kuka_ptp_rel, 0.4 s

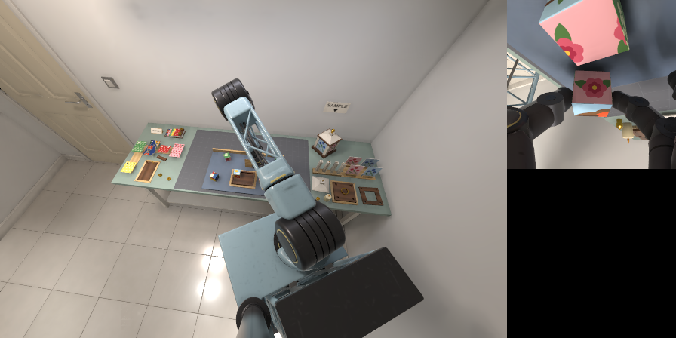R joints -6 76 -16 100 -4 35 61, 504 -160 71, -49 -29 -82, 52 -85 0, 39, tips 0 -32 176, 30 95 176, 0 31 178, -30 106 172. Torso joints 836. Base. Head -22 57. Camera 5 177 1153, 50 -20 -84, -37 -93 0

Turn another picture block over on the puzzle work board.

PTP_REL {A1 -0.56, A2 0.61, A3 -0.32, A4 -0.29, A5 0.05, A6 -0.24, A7 0.67}
GRIP(24.5)
